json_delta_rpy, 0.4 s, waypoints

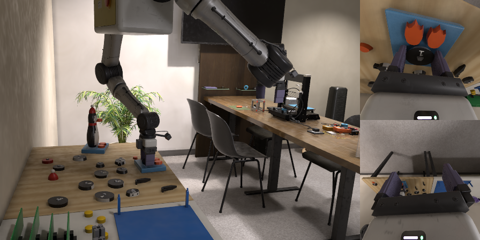R 536 -104 1135, 0 0 -100, 0 -100 0, 94. L 138 177 835, -1 0 -100, -8 -100 0, 58. Base. Camera -377 -1110 1323, 45 87 -22, 89 -45 4

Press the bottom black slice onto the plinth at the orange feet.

{"right": {"position": {"x": -0.1, "y": 0.0, "z": 0.8}}, "left": {"position": {"x": -0.8, "y": -0.4, "z": 2.8}, "rotation": {"roll": -0.1, "pitch": 0.1, "yaw": 0.0}, "grip": 0.72}, "base": {"forward": 0.0, "left": -0.1, "turn_left": 0.0}}
